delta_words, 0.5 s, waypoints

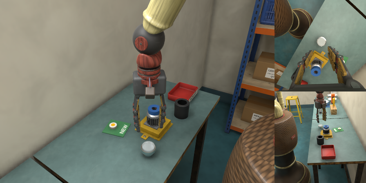R 21 453 524, 0 100 0, -100 0 -3, 60. Camera 567, -2 54 84, 100 4 0

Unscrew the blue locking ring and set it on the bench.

R right 17 up 20 away 77 cw 56
